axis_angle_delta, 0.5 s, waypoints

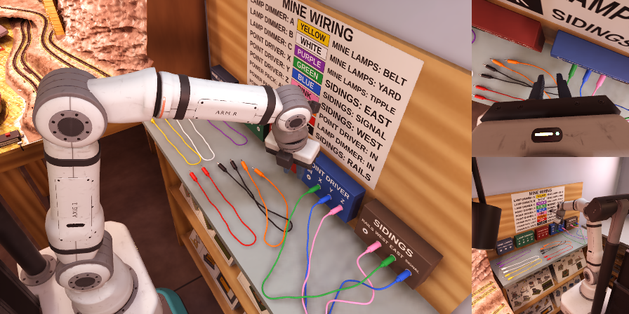R 560 -97 123, 24 9 -97, 41 -91 2, 25. Camera 150 -527 727, 36 62 -69, 86 -52 -2

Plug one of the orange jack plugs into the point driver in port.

position: -0.8 6.3 -0.1; rotation: -0.02 -0.02 1.00 33.8
